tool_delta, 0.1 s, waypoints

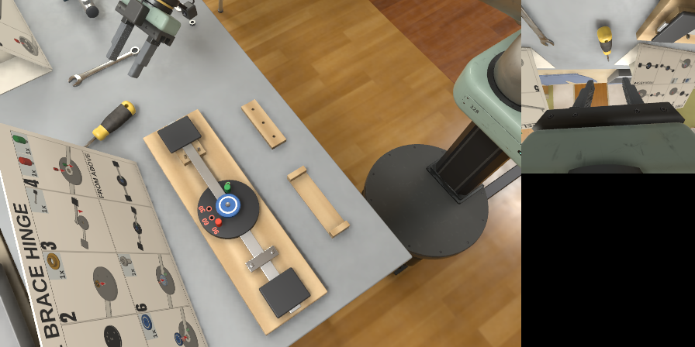R -255 655 541, -54 58 -61, 75 0 -66, 52. Camera 791, 0 90 43, 100 -1 0

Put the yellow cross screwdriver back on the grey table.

done
